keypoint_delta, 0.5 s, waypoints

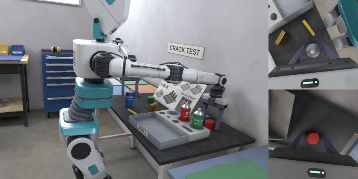R 462 469 1031, 0 100 0, 60 0 -80, 78. L 2 426 1251, 5 95 -31, -99 1 -13, 74. Base. Camera 489, 2 28 96, 100 -8 0

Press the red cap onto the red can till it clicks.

R500500500510500487490500513 L500500500514500502486500498 B500500500
